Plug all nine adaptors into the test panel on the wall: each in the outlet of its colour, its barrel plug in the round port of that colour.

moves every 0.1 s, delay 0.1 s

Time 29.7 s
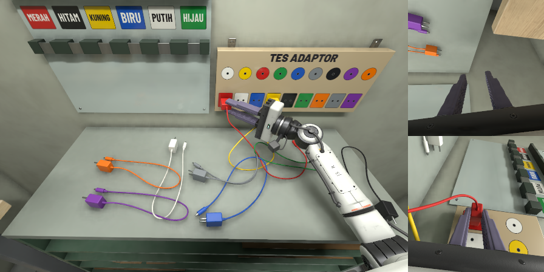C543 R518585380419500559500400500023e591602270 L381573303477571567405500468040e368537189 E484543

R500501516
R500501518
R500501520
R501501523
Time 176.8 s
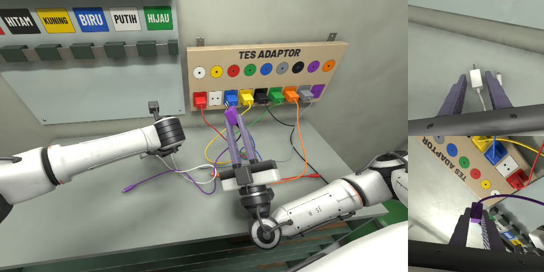C543 R518570341480452586417554511023e599574301 L453616356459574553579500561040e422552272 E478543

L500516499
L500511500
L500506500500500500500
hold
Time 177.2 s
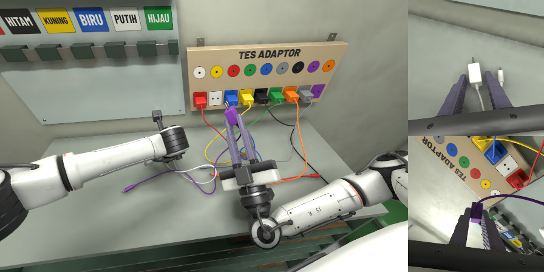C543 R518570341480452585417554511023e599574301 L453622356458574552578500563040e426555273 E478543

hold
L500499500500500500460
hold
hold
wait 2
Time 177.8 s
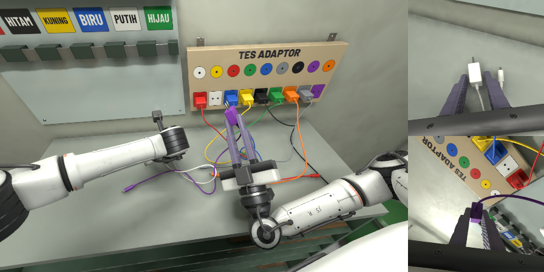C543 R518570341480452585417554511023e599574301 L453622356457574552578500563026e426556273 E478543

hold
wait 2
R511498502500503501500e507500494 L500495500
R523497505499506502500e513501488 L500490500
R533496507499508502500e518499484 L499483500
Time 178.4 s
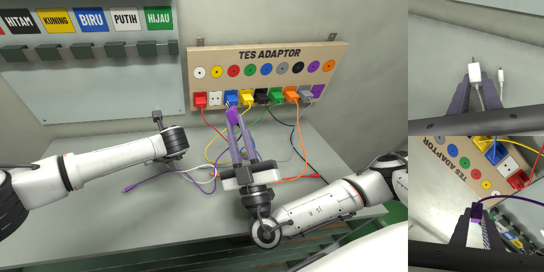C543 R520570342482452586417554512023e600575300 L453621356458574552578500563023e426555273 E478543

R540496509499511503500e518497485 L496480499
R546497511497513502500e520493484 L489480497500499500500
R551498511495514501500 L482483494
R553499509493515499500 L478487493500499500500
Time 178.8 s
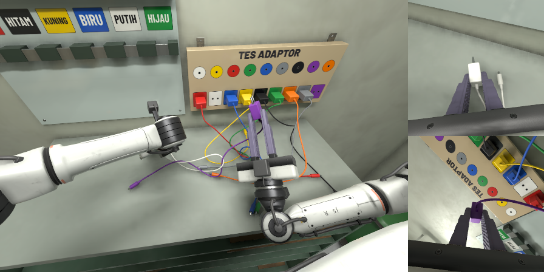C543 R537568346497455589418552523023e609573293 L450613355457574552577500563023e422551272 E478543

R553500509491515497500 L476490493500498500500
R553502508489515495500 L475493492500497500500
R553504507488515494500 L475495492500497500500
R551505506487514492500 L475496492
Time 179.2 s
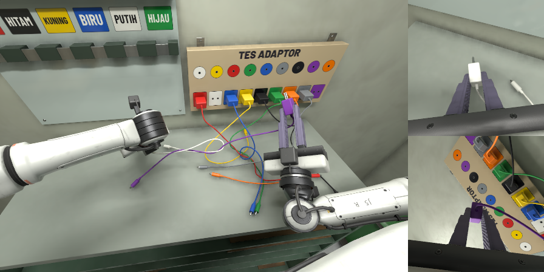C543 R560568350515467593427559533023e619561288 L440609352456574551576500565023e413549269 E478543

R550505505486513490500 L475496492500498501500
R549504504486512489500 L474497492500497501500
R548505504486512488500 L474497492500497500500
R547506506485511486500 L474497492500497500500
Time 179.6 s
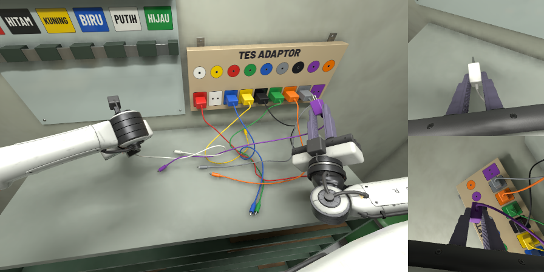C543 R582570353530482594443576532023e627545281 L429607348454574549573500568023e405547265 E478543

R545507509486510485500 L474498492500497500500
R540511516486509485500 L475498492500497500500
R533514524487509485500 L475497492e484494488
R523517531488508485500 L475497492499498500500
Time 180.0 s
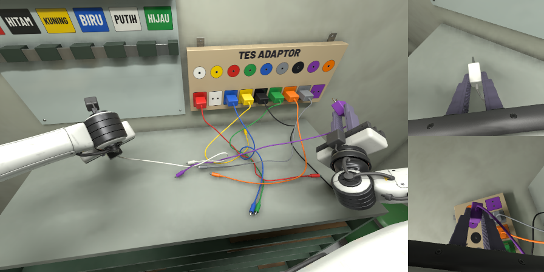C543 R602574358541494591467592521023e629532276 L418606344452574548570500571023e397547260 E478543

R514519536488506485500 L476498493499498500500
R506518539489505486500 L479498494
R501515539491504488500 L483498495500499501500
R498510536494502491500 L488498496
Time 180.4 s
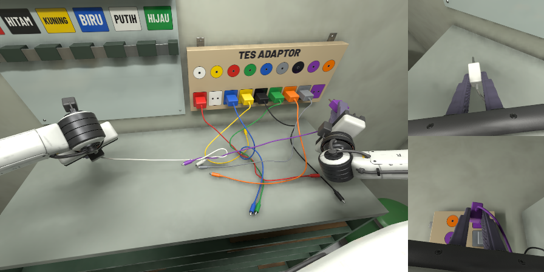C543 R609582373550499586490599507023e627541280 L408605341451574546569500573023e391545254 E478543

R498506531496501494500 L492499497
R498502525 L495499498
R498500519
R498500510
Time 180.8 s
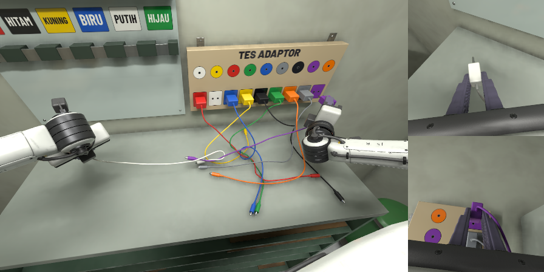C543 R609585387553500585500600500023e623550286 L404604339450574546568501573023e389545252 E478543

R499500503
hold
hold
hold
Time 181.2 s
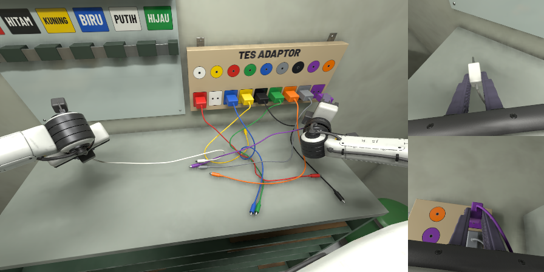C543 R608585390553500585500600500023e622551287 L404604339450574546568501573023e389544252 E478543

R499500502
R499501505
R499500507e497500505
R499500509
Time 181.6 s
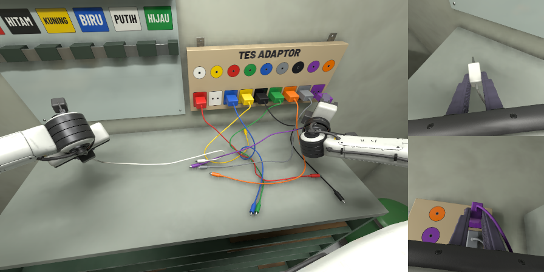C543 R608585391553500585500600500023e622552288 L404604339450574546568501573023e389544252 E478543

R499500510 L500500500
R498500509
R499500506
R499500503499499500500
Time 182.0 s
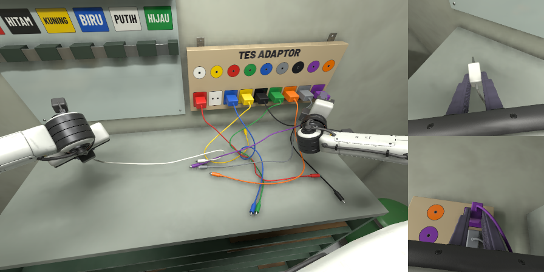C543 R608585394553500585500600500023e620553290 L404604339451574546568501573023e389545252 E478543

hold
R499501503
hold
hold
R498501505
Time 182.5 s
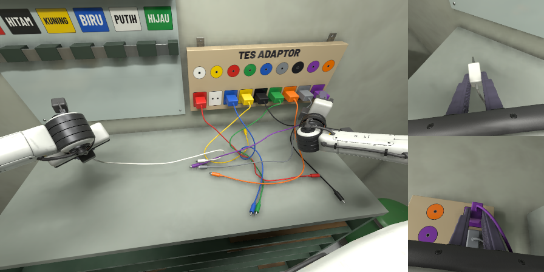C543 R608585395553500585500600500023e620553290 L404604340451574546568501573023e389545252 E478543

R498501507
R498501509
R498501509
R498501508
